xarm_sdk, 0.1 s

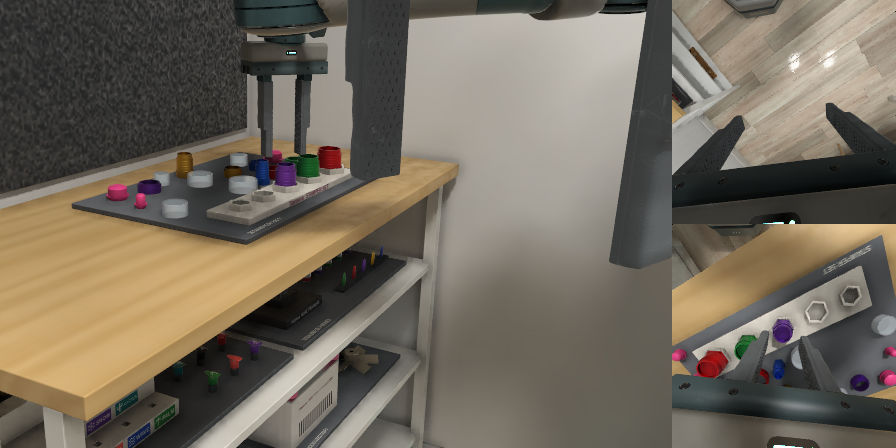R 274 -677 89, 0 0 -100, 99 -17 0, 47. L 716 115 266, 0 0 -100, 0 100 0, 128. Base. Camera 951 310 341, -60 -74 -30, -79 62 3
right.set_servo_cartesian([274.2, -677.4, 89.5, 179.9, -0.3, 80.1])
right.set_gripper_position(315)
left.set_servo_cartesian([716.1, 115.0, 266.1, 179.9, -0.1, -179.9])
left.set_gripper_position(850)
base.move(0.0, 0.0, 0.0)

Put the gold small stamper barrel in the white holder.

right.set_servo_cartesian([294.1, -727.7, 105.3, 180.0, -0.3, 86.6])
left.set_servo_cartesian([716.1, 115.0, 266.1, 180.0, -0.1, -179.9])
base.move(0.0, 0.1, 0.0)
